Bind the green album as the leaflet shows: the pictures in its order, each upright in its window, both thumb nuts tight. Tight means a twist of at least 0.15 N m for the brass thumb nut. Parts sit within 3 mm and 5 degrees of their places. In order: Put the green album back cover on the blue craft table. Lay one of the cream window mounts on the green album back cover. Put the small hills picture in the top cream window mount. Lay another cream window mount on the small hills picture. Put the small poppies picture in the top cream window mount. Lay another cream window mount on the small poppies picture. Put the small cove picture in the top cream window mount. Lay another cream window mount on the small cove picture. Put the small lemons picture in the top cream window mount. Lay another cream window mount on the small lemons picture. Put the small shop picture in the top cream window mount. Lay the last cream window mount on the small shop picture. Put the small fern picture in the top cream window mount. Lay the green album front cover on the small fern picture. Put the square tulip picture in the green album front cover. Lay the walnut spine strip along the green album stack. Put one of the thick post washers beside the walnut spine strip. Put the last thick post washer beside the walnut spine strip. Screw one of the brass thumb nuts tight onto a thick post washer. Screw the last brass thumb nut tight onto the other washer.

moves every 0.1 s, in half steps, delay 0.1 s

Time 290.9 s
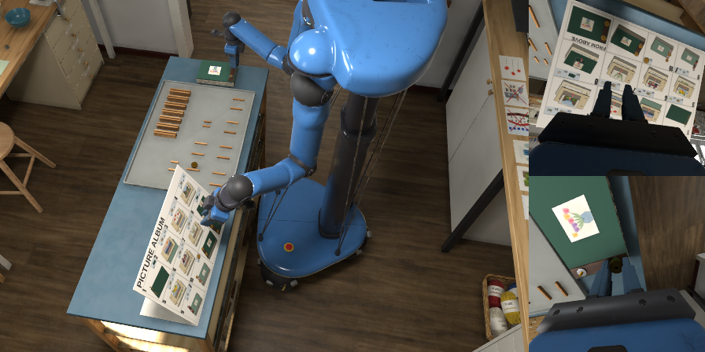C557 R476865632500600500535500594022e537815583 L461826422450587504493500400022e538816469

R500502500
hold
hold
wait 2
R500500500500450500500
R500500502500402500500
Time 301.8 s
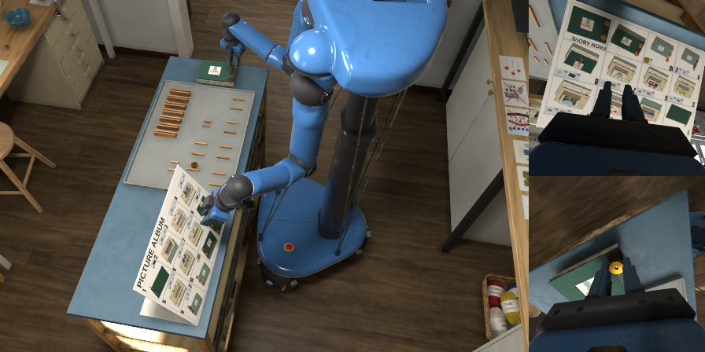C557 R474865632500600500578500438023e537815583 L460826422451587504493500400022e538816469

R498500502500616500500
R498500502500616500500
R498500504500616500500
R500500504500616500500
R500500504500616500500
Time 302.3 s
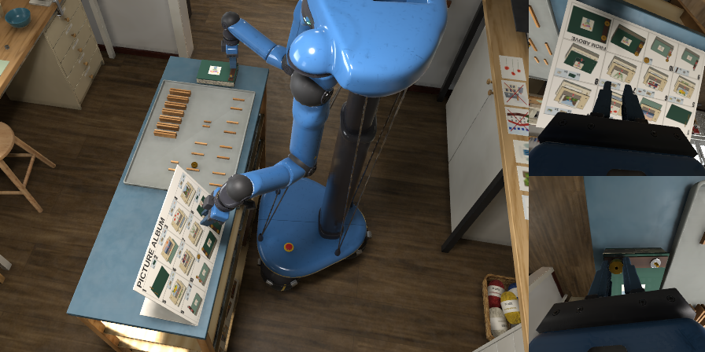C557 R474865633500600500491500400023e536815583 L460826422451587504493500400022e538816469

R502500502500616500500
R502500502500616500500
R502500502500616500500
R502500502500616500500
R504500500500616500500
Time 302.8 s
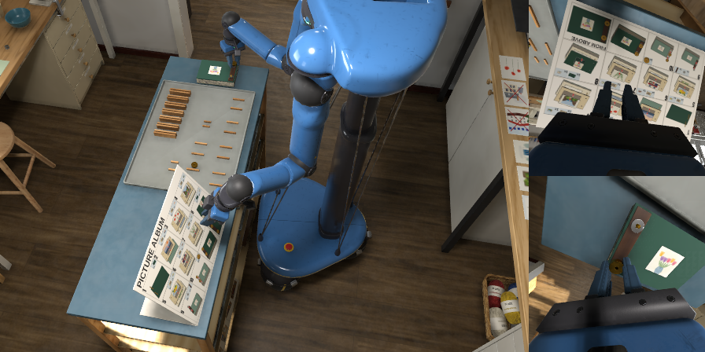C557 R475865633500600500407500464023e536815583 L460826422451587504493500400022e538816469

R504500500500618500500
R504500500500616500500
R502500500500616500500
R502500498500616500500
R502500498500616500500
